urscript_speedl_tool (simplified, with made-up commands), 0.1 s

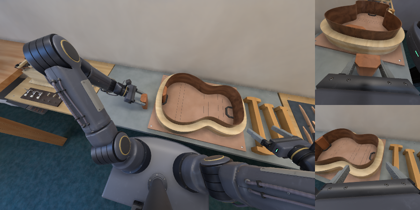R 477 483 146, -10 58 81, 99 0 11, 110. L -89 603 391, 82 57 -5, -6 0 -100, 66. Base. Head 13 60. Camera 1534, 0 87 50, 100 0 0

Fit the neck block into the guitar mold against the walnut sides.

right: speedl(in_tool([0.000, 0.000, 0.000, 0.00, 0.00, 0.00]), a=5)
right: rq_move(0)
left: speedl(in_tool([0.004, 0.000, 0.001, -0.01, -0.01, -0.04]), a=5)
left: rq_move(195)
set_base([0.000, 0.000, 0.00])
set_head([0.00, 0.00])
